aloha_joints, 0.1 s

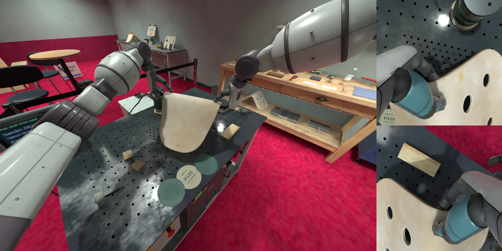R joints -23 137 29 109 -66 39 8, 749 -248 1149, 70 47 -53, -44 -30 -85, 12, tips 22 50 152, 30 76 154, 6 89 152. L joints 97 14 -53 52 78 -100 117, 907 0 1148, -10 -84 -54, -5 -54 84, 13, tips 22 -51 152, 29 -78 154, 6 -89 152. Torso joints 512. Base. Head -8 40. Camera 179 -12 1492, 75 -10 -65, -14 -99 0
[1.690, 0.250, -0.929, 0.899, 1.365, -1.741, 2.037, 0.11, 0.022, -0.051, 0.152, 0.029, -0.078, 0.154, 0.006, -0.089, 0.152, -0.405, 2.390, 0.503, 1.904, -1.151, 0.688, 0.143, 0.10, 0.022, 0.050, 0.152, 0.030, 0.076, 0.154, 0.006, 0.089, 0.152, 0.512, 0.000, 0.000, 0.000, -0.137, 0.705]

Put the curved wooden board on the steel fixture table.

[1.704, 0.266, -0.938, 0.873, 1.366, -1.759, 1.950, 0.00, 0.018, -0.064, 0.146, 0.029, -0.059, 0.147, 0.006, -0.089, 0.152, -0.432, 2.399, 0.575, 1.950, -1.256, 0.735, 0.326, 0.00, 0.022, 0.064, 0.147, 0.030, 0.057, 0.147, 0.006, 0.088, 0.153, 0.512, 0.000, 0.000, 0.000, -0.137, 0.705]
